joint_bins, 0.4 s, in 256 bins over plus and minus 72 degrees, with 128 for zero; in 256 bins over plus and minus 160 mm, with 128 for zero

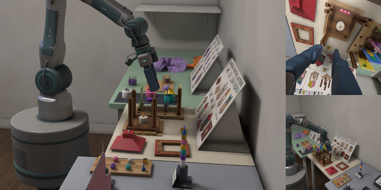R joints 66 0 120 7 41 -19, 237 -414 181, 20 -25 -95, 78 62 0, 33. Torso joints 26. Base. Camera -904 -1453 637, 68 66 -30, 70 -71 1

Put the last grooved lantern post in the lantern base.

108 135 121 119 127 154 93 128 128 128 128
